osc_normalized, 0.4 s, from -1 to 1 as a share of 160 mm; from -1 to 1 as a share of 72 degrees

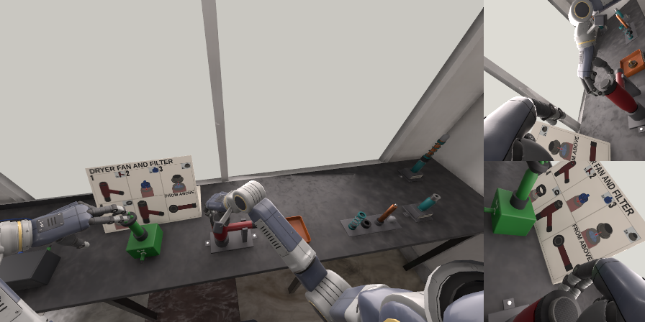R 467 22 194, 0 0 -100, 67 74 0, 52, tips 15 15 124, 23 82 126, 6 81 125, -10 43 56, -22 42 51. L 396 313 337, 30 -22 -93, -42 85 -33, 96, tips 15 12 123, 24 -105 125, 6 -106 125, -10 -41 66, -21 -39 60. Base. Camera 114 -11 812, 71 -10 -69, -14 -99 0

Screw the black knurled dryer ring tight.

[0.001, 0.008, -0.001, 0.002, 0.001, -0.641, 0.23, 0.000, 0.000, 0.000, 0.000, 0.000, 0.000, 0.000, 0.000, 0.000, 0.000, 0.000, 0.000, 0.000, 0.000, 0.000, 0.000, 0.000, 0.000, 0.000, 0.000, 0.000, -1.00, 0.000, 0.000, 0.000, 0.000, 0.000, 0.000, 0.000, 0.000, 0.000, 0.000, 0.000, 0.000, 0.000, 0.000, 0.000, 0.000, 0.000, 0.000]
